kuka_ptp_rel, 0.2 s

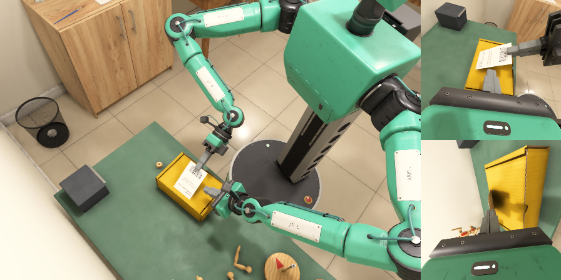R joints 79 25 -110 118 8 -70 7, 568 17 143, 78 31 -54, -49 -21 -84, 0. L joints 100 45 -133 109 32 3 -129, 583 108 137, 33 -75 -57, -92 -40 0, 0. Torso joints 683. Base. Camera 810 404 1034, -31 -44 -84, -87 48 7

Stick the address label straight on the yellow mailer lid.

R: PTP_REL {A1 -1.65, A2 -0.02, A3 -1.72, A4 -0.23, A5 -2.92, A6 -0.19, A7 1.58}
R: GRIP(0.0)
L: PTP_REL {A1 -4.37, A2 -4.23, A3 4.34, A4 -3.67, A5 0.34, A6 -2.32, A7 0.62}
